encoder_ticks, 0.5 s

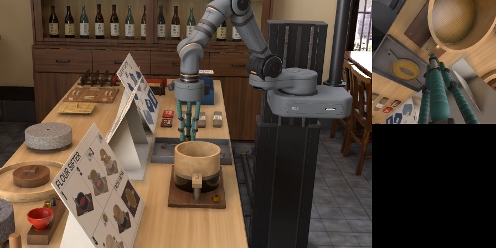R joints 67 -13 26 114 -12 46 -154, 319 -418 138, 0 -1 -100, 100 -4 1, 27. Torso joints 768. Base. Camera 2037 -394 772, -95 -2 -32, -3 100 2
2808,1905,2344,3341,1911,2576,292,27,768,0,0,2048

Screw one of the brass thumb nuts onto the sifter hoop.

2813,1849,2292,3398,1916,2575,129,20,768,0,0,2048
